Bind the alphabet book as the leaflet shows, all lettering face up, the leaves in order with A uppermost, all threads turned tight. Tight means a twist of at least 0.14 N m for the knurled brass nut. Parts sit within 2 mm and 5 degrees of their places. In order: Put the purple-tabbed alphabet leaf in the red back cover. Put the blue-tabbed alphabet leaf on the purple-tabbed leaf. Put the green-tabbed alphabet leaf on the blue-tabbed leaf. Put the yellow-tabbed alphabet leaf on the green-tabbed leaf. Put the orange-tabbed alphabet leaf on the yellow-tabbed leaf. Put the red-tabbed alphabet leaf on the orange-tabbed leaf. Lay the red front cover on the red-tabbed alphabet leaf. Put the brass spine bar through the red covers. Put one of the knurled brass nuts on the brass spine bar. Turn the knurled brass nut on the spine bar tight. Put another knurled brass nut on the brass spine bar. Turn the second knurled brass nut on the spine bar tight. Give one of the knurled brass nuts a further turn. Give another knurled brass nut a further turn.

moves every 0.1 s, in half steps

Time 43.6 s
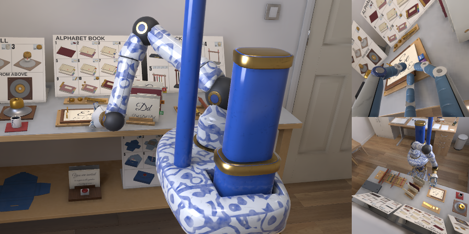C524 R431661594462534586535591479020t500482646i515509646m485509646e479565565

R504490491488500496500
R504464495484500493500
R504440500482500490500
R509424511487494478500
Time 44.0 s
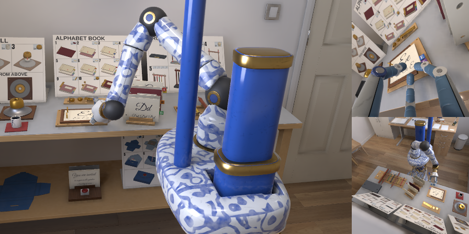C524 R432654593464545582540587469020t500482646i516509646m484509646e487555565

R516420523492484467500
R526428536494476459500
R534442540497468455500
R542450543495464456500
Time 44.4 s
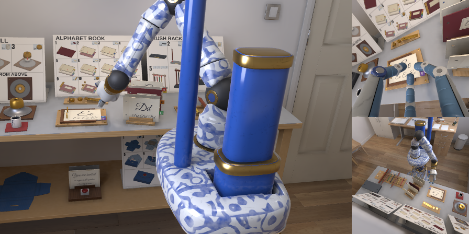C524 R436641598466557575563573473020t500482646i516509646m484509646e505536560

R548454541491460461500
R553458538488456468500
R555464533486452473500
R557468529489448481500
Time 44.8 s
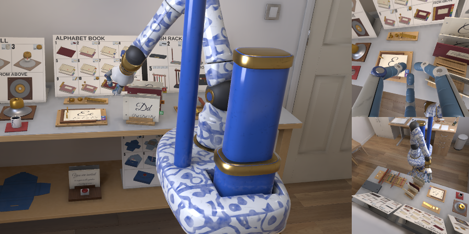C524 R448631606460573556586550496020t500482646i516509646m484509646e524525551

R555470525491448489500
R549478520494456494500
R539488514497464499500e552498513
R533492513498468501500e552502525
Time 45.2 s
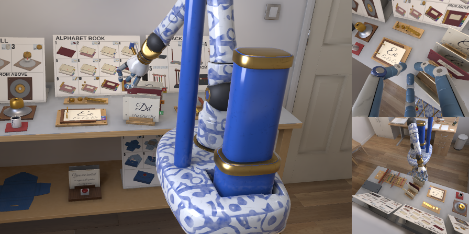C524 R456626609450577540586546520020t500482646i516509646m484509646e535522547

R539490514500466504500e547502521
R549492512504458507500e552504520
R562490519508452514500
R575494520513448518500
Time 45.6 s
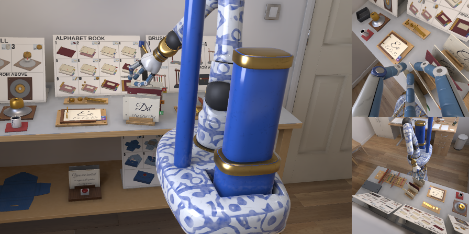C524 R467623613435572524573549548020t500482646i516509646m484509646e546523551

R578498516518450522500
R580504513523454526500
R582510509526460528500
R584516503530464531500
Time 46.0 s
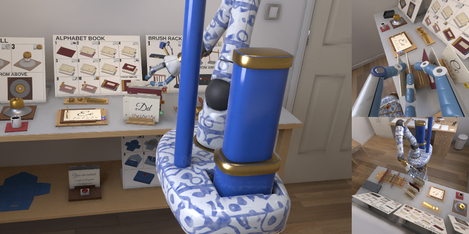C524 R484623615418556511543548577020t500482646i516509646m484509646e562528559

R582522497534468533500e614564546
R578528490537474534500
R572532485539478535500
R563536476541482534500
